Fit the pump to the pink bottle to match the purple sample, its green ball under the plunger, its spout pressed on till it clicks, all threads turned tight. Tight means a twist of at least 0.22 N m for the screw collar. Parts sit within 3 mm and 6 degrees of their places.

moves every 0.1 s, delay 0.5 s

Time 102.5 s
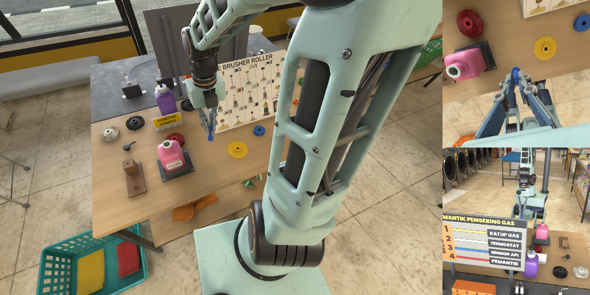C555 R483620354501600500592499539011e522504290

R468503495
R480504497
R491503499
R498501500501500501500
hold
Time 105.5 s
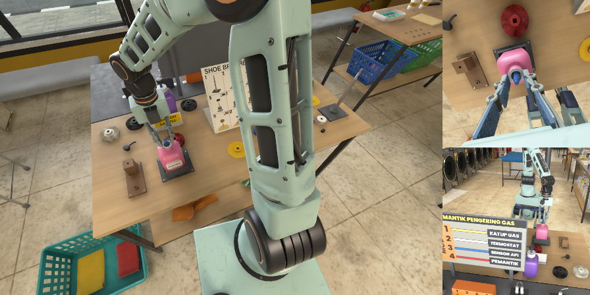C555 R449631348501600499592499539030e509512308

R534485512501507500506
R544493515502509500500
R549499517502510501503
R550504517502510500500
R550507517502510500503
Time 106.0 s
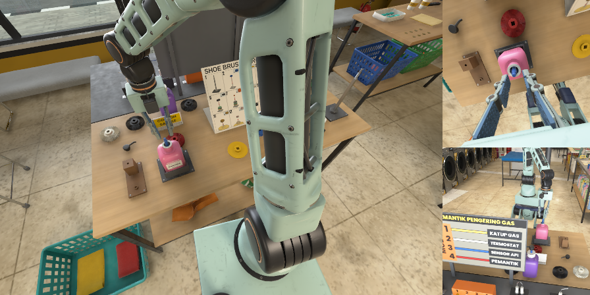C555 R452618349500600499594500535033e514508300

R550509517502510500500
R551510518502511500503
R550512518502511499500
R549513517502510499503
R548513517502510499500
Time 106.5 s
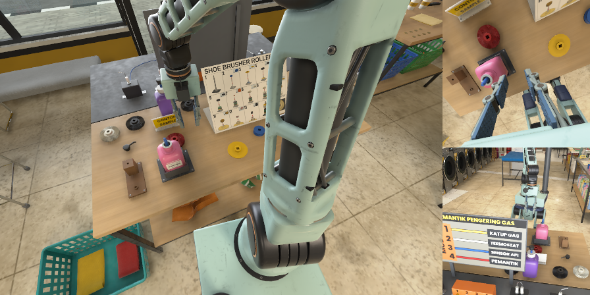C555 R477617358499600503598501518041e521504292

R549514517503510499503e514504510
R549514518503510499500
R548513518502510499500
R547513518502510499500
R549514518503510499506
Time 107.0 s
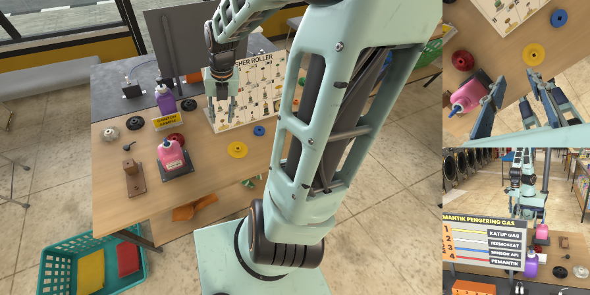C555 R505623368499600507600501498049e527505294

R550514517503510499500
R549513517503510499503
R550512518503511499500
R549512518502510499503
R548512518502510498500
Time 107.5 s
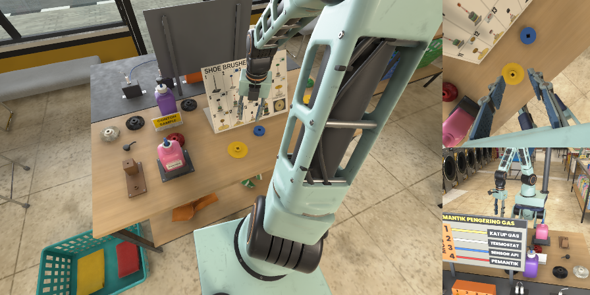C555 R532631379502599510598500479054e535508302

R549512518503511498503
R550511518503510498500
R550512517502510498503
R550513518502510498500
R549512518503510498500
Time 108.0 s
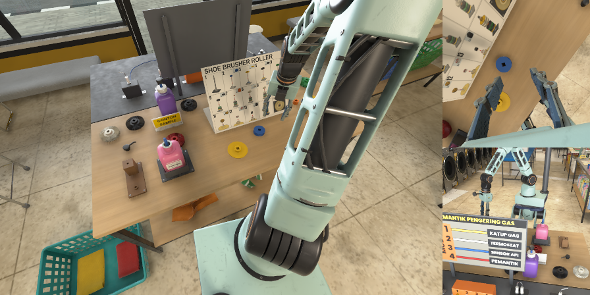C555 R559638388505599513592501460064e544515312

R550512518503511498500e522523515
R548513517503510498506
R548514517502510498500
R548513518502510498500
R546512518502510498500
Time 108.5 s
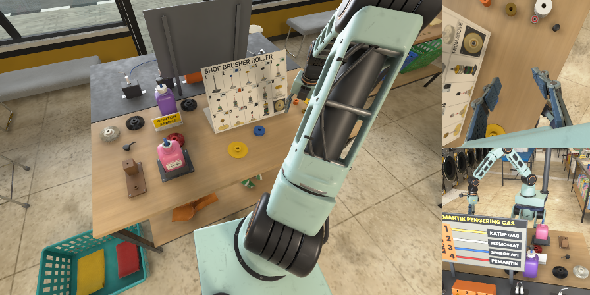C555 R587645398511598515582500443070e555526322

R542511516502509497500
R532508512502507498500
R519505508502504499500
R509502503
R502501501
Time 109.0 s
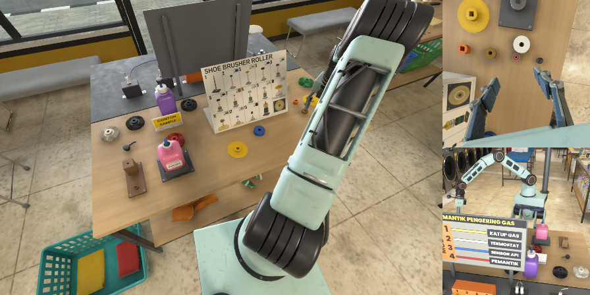C555 R614652408516597516569500428076e566542331

R500500500
hold
R500501500500500499493
R500508502
R500517503500500499487
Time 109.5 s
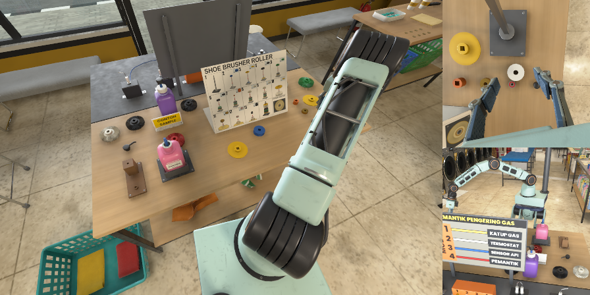C555 R626656413519597516562500422076e570551334

R501522503
R501522503
R501520503
R501518502
R500515501
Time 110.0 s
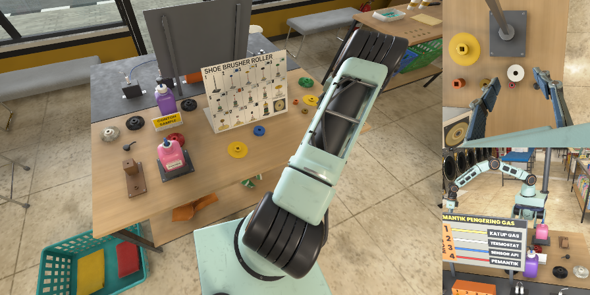C555 R627658413520597516562500422065e570553335

R500512501
R500506501
R500502500
R500500500
hold
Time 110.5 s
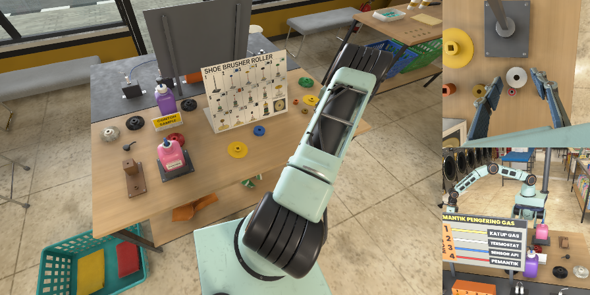C555 R627669414521597516562499422063e571560338

R500500500500500500482
hold
hold
hold
hold
R500500500500500500497
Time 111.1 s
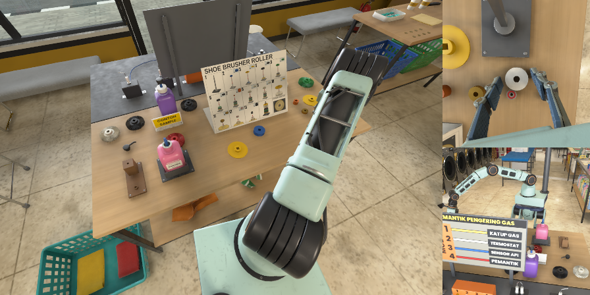C555 R627672414521596516562500422063e571561338

hold
hold
R500500500500500500490
hold
hold
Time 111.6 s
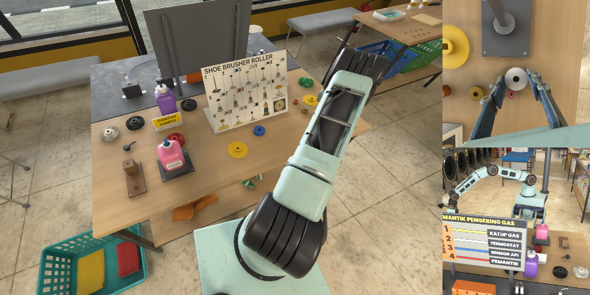C555 R627672414521596516562500422046e571561338

hold
hold
hold
R499489500500499500500
R496478499500498500500
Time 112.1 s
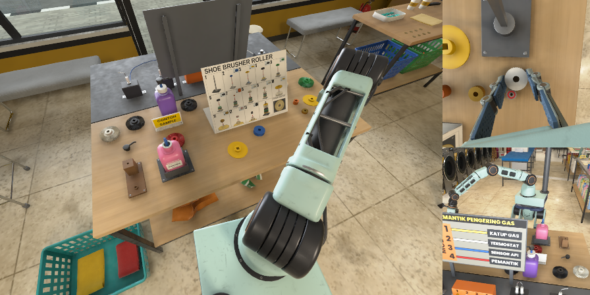C555 R627672414521596516562499422045e571561338

R486473495500495500500
R475476490500492501500
R464478486500489501500
R457479484500488501500
R454482483499488500500
R454484482498488500500
R453486481499487501500e486470479
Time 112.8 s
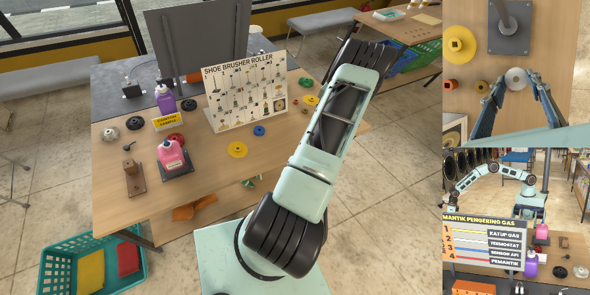C555 R623663413520596518567500426045e568550334

R453486481499487501500e488473478
R453485480499487501500
R453486481499488501500
R453486480499488501500
R453486480499488501500
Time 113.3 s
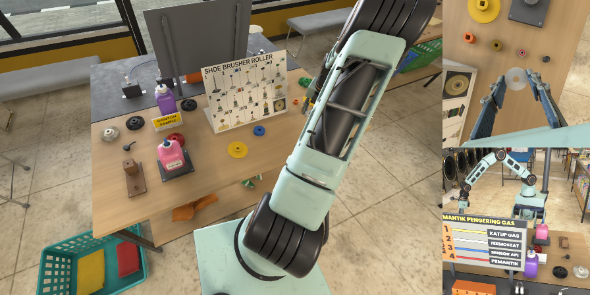C555 R599652404516596522582499443045e558529324

R453486480499488501500
R453487481499487501500
R453487481499487501500
R453487481499488501500
R453486481500488500500
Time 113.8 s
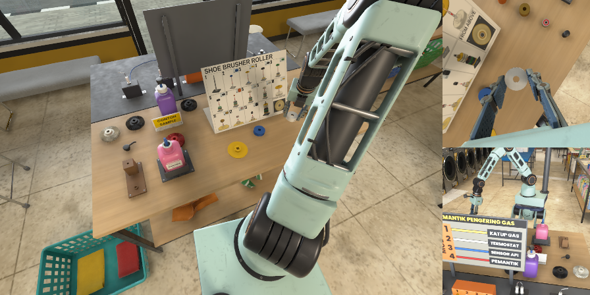C555 R572644392510596525593500464045e548516311

R453486481500487500500
R453487481499487501500
R452487481499487501500
R452486482499488501500
R452486482499488501500
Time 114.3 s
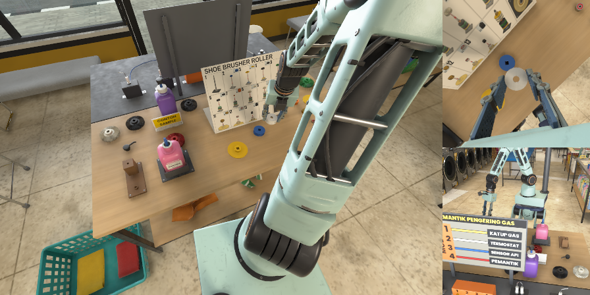C555 R546637381504596526599500488045e538507298

R452487483499487501500
R452487484500487501500
R452486484500488501500
R451486484500488500500
R452486485499487500500
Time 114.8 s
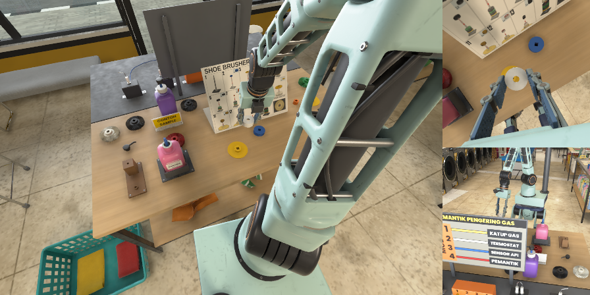C555 R520629371497596526599500512045e530502286

R450486485499487501500
R450487485499487501500
R451489487500487501500
R450492487500488501500
R449496487500488501500
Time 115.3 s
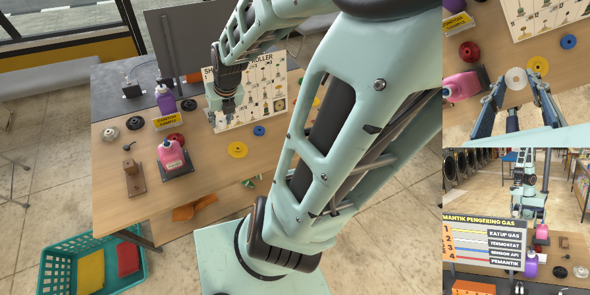C555 R493621361492596525594499535045e524501277

R454503489500488500500
R460508491500489501500e496505527
R470510493500492501500e497505523
R482509496500495501500
R491506498
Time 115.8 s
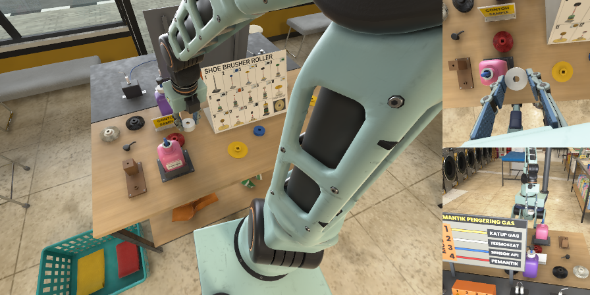C555 R466615353486597522582499557045e521501280

R498502500
hold
hold
R502510498
R503519497501500499500
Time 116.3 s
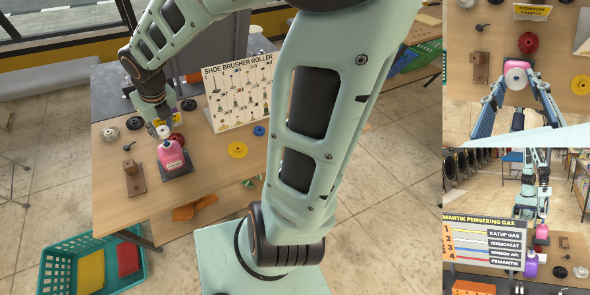C555 R449619348482597519573500569045e519504290

R502521498
R501518499
R501515500
R500513500
R500513500
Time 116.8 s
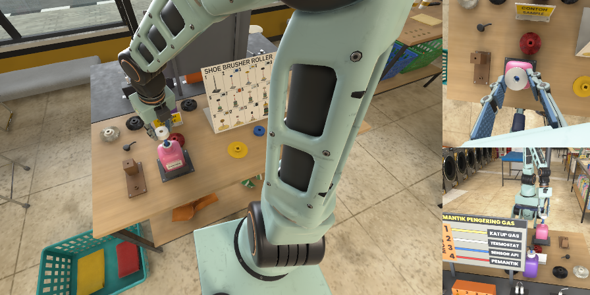C555 R449623348482597519573500569045e518504292

R500511500
R500506499
hold
hold
hold
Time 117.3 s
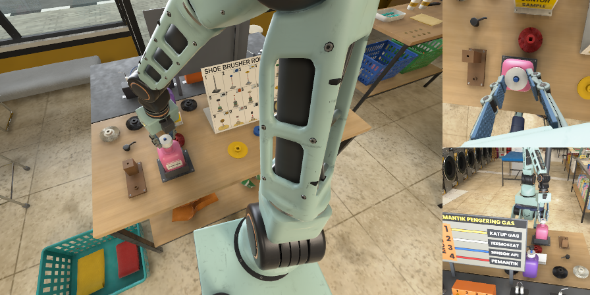C555 R449632348483597520573499569045e516506297

R500501500500500500513
hold
hold
hold
R500500501498500498500
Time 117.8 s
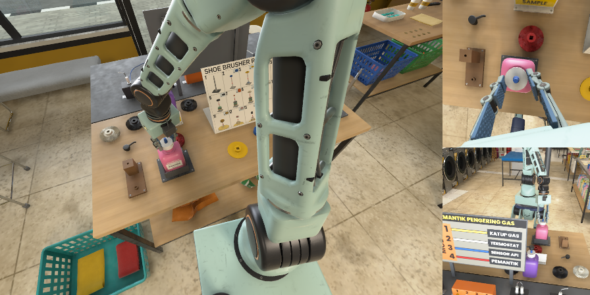C555 R450634347482596520573499569045e516507298

R500500502494500495500
R499501501491500492500
R499502501490500491500
R499502501491500492500
R500501501492500493500
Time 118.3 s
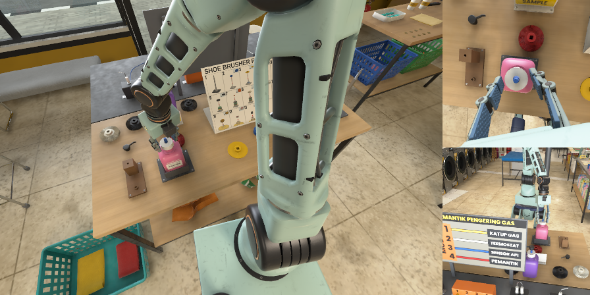C555 R450634347483597519573499569058e515507299

R500501501495489495500
R499501500498470497500
R500500500500457499500
R500500500500453500500e513506512
R500500500499452500500
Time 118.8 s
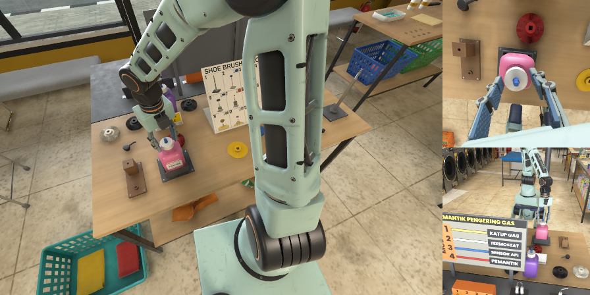C555 R449635348497600503573500569058e512513310

R500500501499453500500
R500500500500453500500
R500501500500454500500
R500501500499453500500
R500500500499452500500e513512516
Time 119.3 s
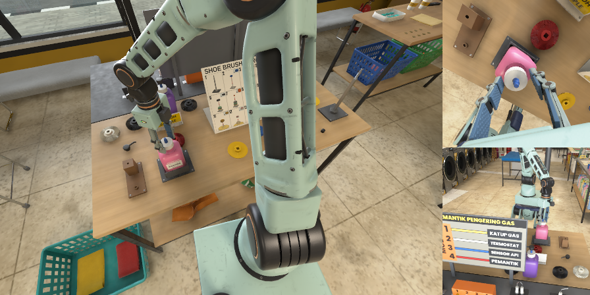C555 R449635348500600500514500599058e516517317

R500500500500453500500
R500501500500453500500
R500501500500452499500
R500500500499453499500e511516516
R500500500499464500500
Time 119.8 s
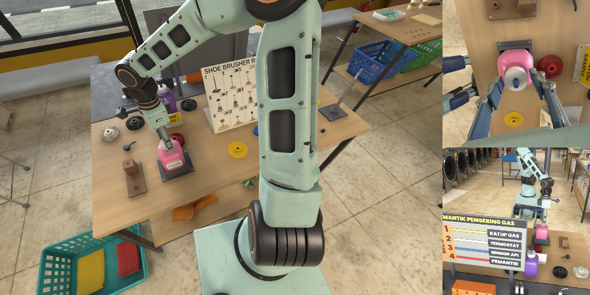C555 R449635348500600500431500572058e522522324

R500500501500484500500
hold
R500500499500500500500
R500501500500500500479
R500500500
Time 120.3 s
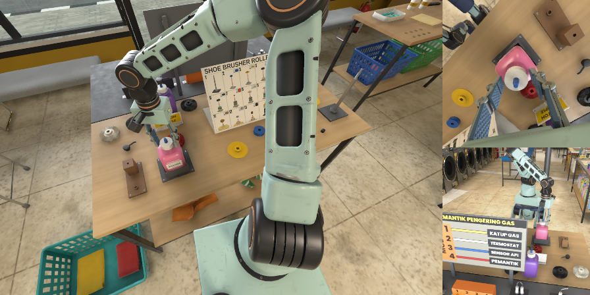C555 R449635348500600500400500492058e528529332

hold
hold
hold
hold
R500500500500500500490
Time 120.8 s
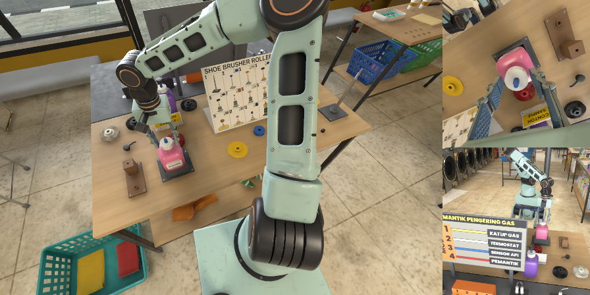C555 R449635348500600500401500483052e528529332

hold
hold
hold
hold
R500500500500523500500
R500500500500546501500
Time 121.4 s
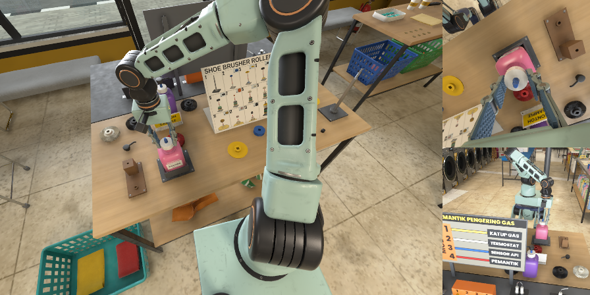C555 R449635348500600500401500483045e528529332

R500500500501552501500
R500500500501552500500e489487485
R500500500501554500500
R500500500501553500500
R500500500501553500500
R500500500501552500500
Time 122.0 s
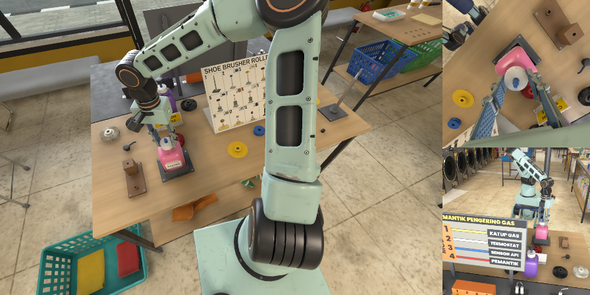C555 R449635348500600500404500527045e524524327

R500500501502552500500
R500500501502554500500
R500500501502553500500e489493488
R500500501502554499500
R500500501502553499500
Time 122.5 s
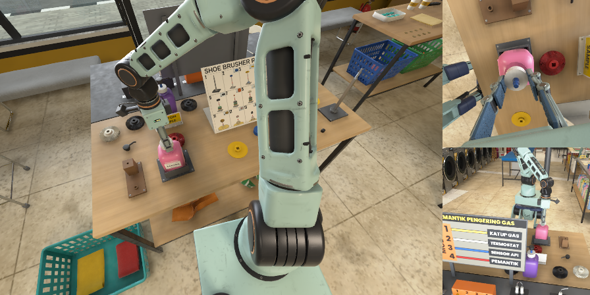C555 R449635348500600499473501596045e517518319

R501500501502552499500
R501500501502553499500
R501500501502554499500
R501500501502553499500
R502500501501554499500
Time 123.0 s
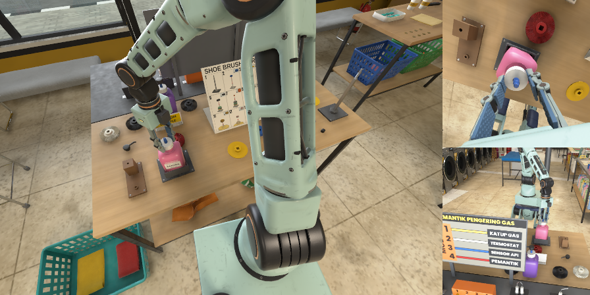C555 R449635348499600499568501573045e511514312

R502500501501553499500
R502500500501554498500
R501500500501553498500e492499493
R501500500501553499500
R501500500500553499500
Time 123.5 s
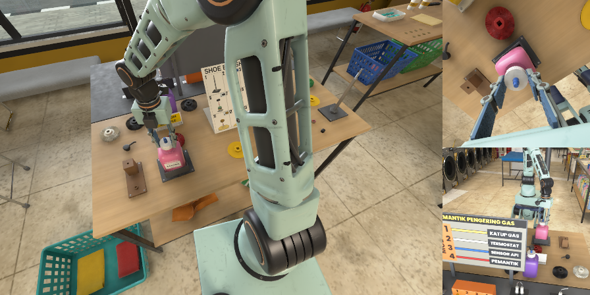C555 R449635348499600499598501480045e506512306

R501500499500550499513
R500500499501530499500
R501500500501510499500
R500500500
hold
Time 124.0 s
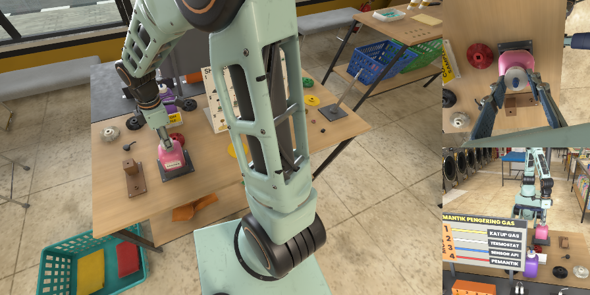C555 R449635348499600499524500403045e501511302

hold
hold
R500500500500477500500
R500500500499453500500
R501500500499446500500
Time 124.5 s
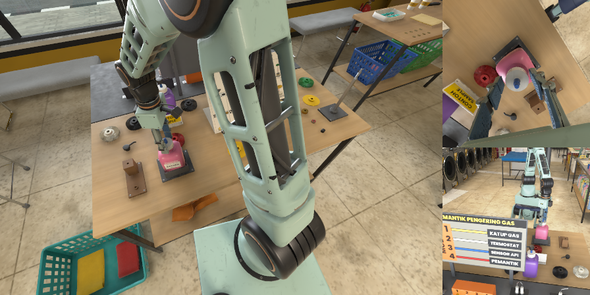C555 R449635348500600500497500400058e499511300

R500500500499445500500
R500500500499446500500e510502511
R500501501499446500500
R501501501500445500500
R500500500500445500500
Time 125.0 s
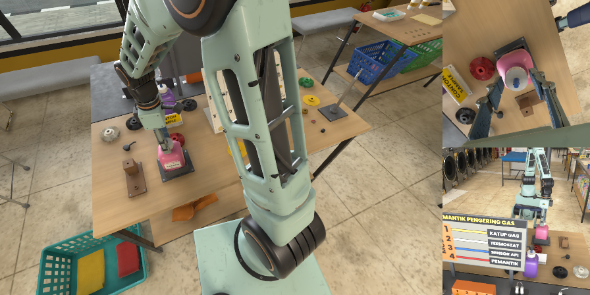C555 R449635348500600500541500409058e502512302

R500500500499445500500
R500500500499445499500e511505512
R500500500499445499500
R500500500499447500500
R500500500499446500500
